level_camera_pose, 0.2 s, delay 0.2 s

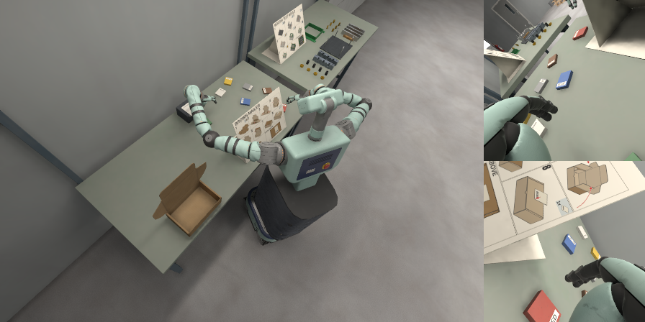R 493 1146 1096, -2 99 15, -96 -5 26, 81, tips 13 -15 101, 18 91 103, 4 94 102. L -88 1125 994, 0 100 0, -73 0 -68, 81, tips 12 23 96, 18 -102 96, 3 -103 97. Base. Camera 2045, 10 87 48, 99 -11 0
R623787524498599515404495526081t500500500i500500500m500500500 L478781499500600500427500432081t500500500i500500500m500500500 B500500500

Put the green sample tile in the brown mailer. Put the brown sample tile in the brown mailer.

R615790543500599511416494553081t500499500i500504498m500501500 L475795494500600500427500431081t501500500m500501500
